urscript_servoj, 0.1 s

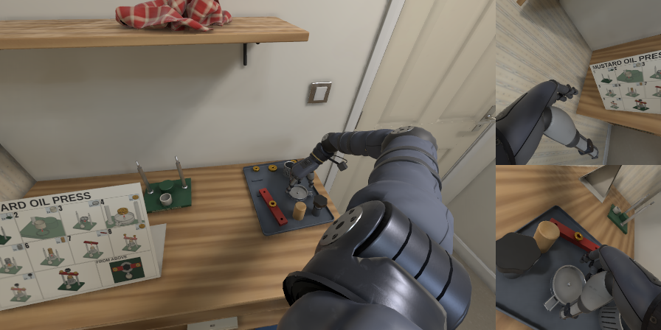R joints 22 85 -59 57 149 -67 -115, 341 -620 49, 0 0 -100, 50 86 0, 63, tips 15 -7 124, 15 100 125, 6 43 74, -10 41 66, -21 39 59. L joints 89 51 -56 105 68 -98 45, 556 253 428, 0 0 -100, -100 0 0, 96, tips 15 12 123, 21 -106 124, 4 -106 125, -13 -107 122, -28 -104 102. Torso joints 799. Base. Head -47 41. Camera 108 -62 669, 51 -55 -66, -73 -68 0
servoj([0.3781, 1.4783, -1.0240, 0.9898, 2.5937, -1.1668, -2.0026]) # right
rq_move(86) # right
set_thumb([0.015, -0.007, 0.124]) # right
set_index([0.015, 0.100, 0.125]) # right
set_middle([0.006, 0.043, 0.074]) # right
set_ring([-0.010, 0.041, 0.066]) # right
set_little([-0.021, 0.039, 0.059]) # right
servoj([1.5457, 0.8965, -0.9693, 1.8324, 1.1942, -1.7124, 0.7851]) # left
rq_move(0) # left
set_thumb([0.015, 0.012, 0.123]) # left
set_index([0.021, -0.106, 0.124]) # left
set_middle([0.004, -0.106, 0.125]) # left
set_ring([-0.013, -0.107, 0.122]) # left
set_little([-0.028, -0.104, 0.102]) # left
set_torso([0.799])
set_base([0.000, 0.000, 0.0000])
set_head([-0.8211, 0.7160])

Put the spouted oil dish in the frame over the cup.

servoj([0.3642, 1.4538, -1.0263, 0.9670, 2.6060, -1.1467, -2.0093]) # right
set_thumb([0.015, -0.006, 0.124]) # right
set_middle([0.006, 0.044, 0.073]) # right
set_head([-0.8187, 0.7154])
